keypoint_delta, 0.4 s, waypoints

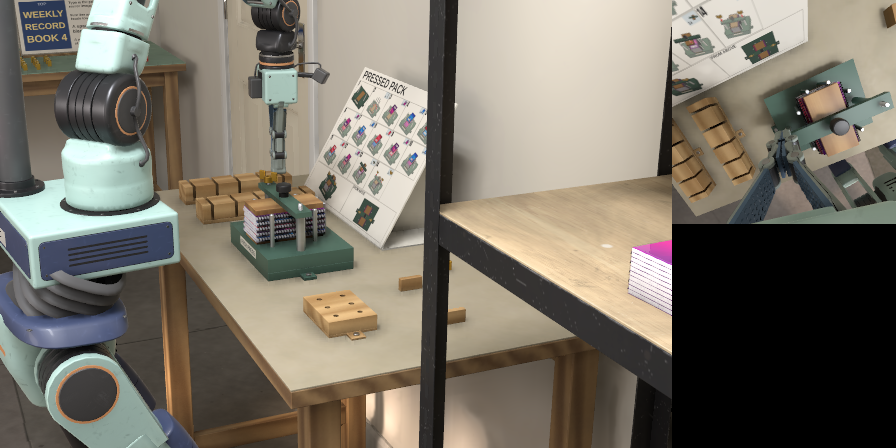R -109 511 1886, 0 100 0, 23 0 -97, 0. Camera 662, 0 32 95, 100 0 0

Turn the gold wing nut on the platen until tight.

R472500470498500500501500501
